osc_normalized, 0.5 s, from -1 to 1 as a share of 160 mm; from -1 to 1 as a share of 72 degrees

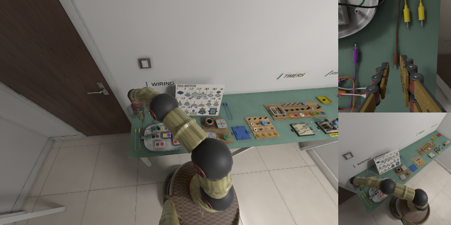R 580 417 83, 0 1 -100, -3 100 1, 20. Base. Camera 50 195 931, 55 -2 -83, -3 -100 0

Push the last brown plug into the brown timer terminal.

[-0.039, 0.016, -0.136, -0.001, 0.000, -0.056, 0.70, 0.000, 0.000, 0.000]
